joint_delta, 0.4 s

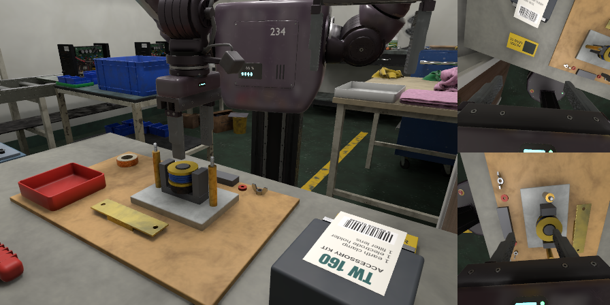R joints 128 15 -116 98 -70 35 93, 467 -41 108, -1 0 -100, 97 -23 -1, 66. L joints 160 28 -138 100 -78 55 142, 451 211 251, 0 0 -100, 0 -100 0, 110. Torso joints 573. Base. Camera 916 186 288, -88 -32 -36, -34 94 -1

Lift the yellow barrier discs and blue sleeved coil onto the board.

R468481465446521485464500 L501501500501500500501500 B500500500
